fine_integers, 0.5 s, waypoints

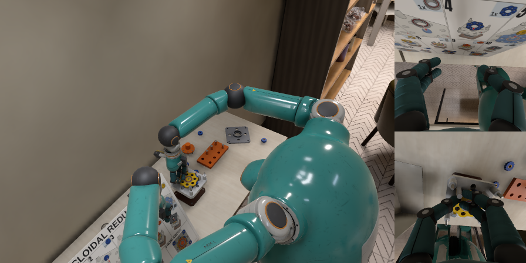R 434 65 113, -5 -8 -100, 26 -96 7, 1, tips 0 -11 145, 12 11 146, -12 5 146. L 313 322 219, -1 0 -100, 0 -100 0, 73, tips 0 46 146, 12 -44 147, -12 -45 147. Base. Camera -83 642 1082, 43 -59 -69, -82 -58 -2
43356,6544,11268,30376,4045,-1002,143,0,-1066,14494,1151,1080,14637,-1152,492,14551,31310,32151,21852,31399,-44,-234,7322,0,4592,14563,1152,-4424,14710,-1152,-4455,14672,0,0,0

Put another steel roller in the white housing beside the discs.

43257,6532,11068,30377,4047,-1005,0,0,-887,14420,1152,885,14637,-1151,479,14554,31288,32180,21842,31398,-42,-235,7303,0,4564,14563,1152,-4459,14711,-1152,-4449,14678,-9,21,1
